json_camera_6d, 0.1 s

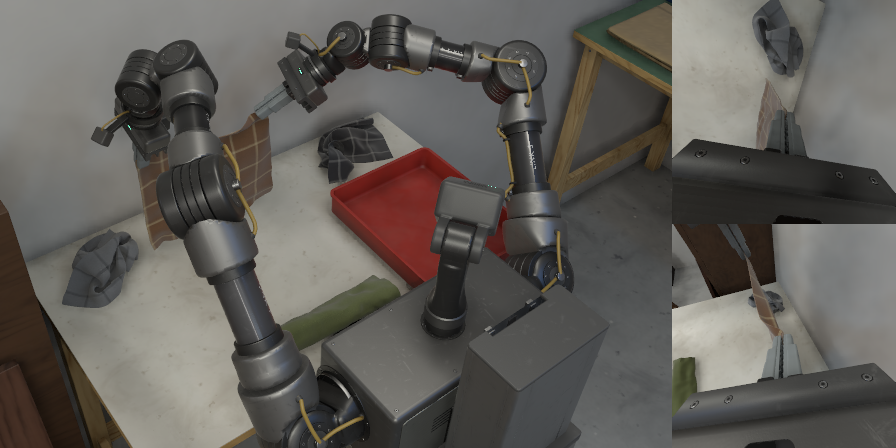R -141 -217 1580, -81 55 22, -38 -76 52, 2. L -345 -115 1466, -21 53 82, -56 -75 34, 2. Base. Camera 1212, 3 -72 -69
{"right": {"position": [-0.141, -0.217, 1.580], "rotation": [-0.455, -0.341, -0.823, -0.377, -0.763, 0.525], "gripper": 0.002}, "left": {"position": [-0.345, -0.115, 1.466], "rotation": [-0.799, 0.396, -0.453, -0.565, -0.752, 0.339], "gripper": 0.002}, "base": [0.000, 0.000, 0.000]}

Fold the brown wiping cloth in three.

{"right": {"position": [-0.158, -0.222, 1.603], "rotation": [-0.427, -0.375, -0.823, -0.354, -0.768, 0.533], "gripper": 0.001}, "left": {"position": [-0.363, -0.120, 1.489], "rotation": [-0.799, 0.398, -0.451, -0.560, -0.766, 0.316], "gripper": 0.001}, "base": [0.000, 0.000, 0.000]}
